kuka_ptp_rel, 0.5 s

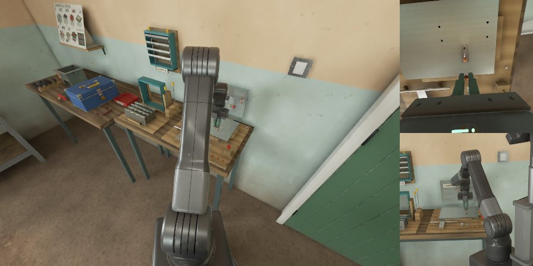R joints 14 53 67 0 61 25, 629 -206 86, 0 1 -100, -62 -78 0, 9. Torso joints 482. Base. Camera -85 -12 698, 73 -10 -68, -13 -99 0

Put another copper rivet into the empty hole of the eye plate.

PTP_REL {A1 2.16, A2 8.64, A3 -13.73, A4 0.01, A5 5.06, A6 -2.15}
GRIP(0.0)
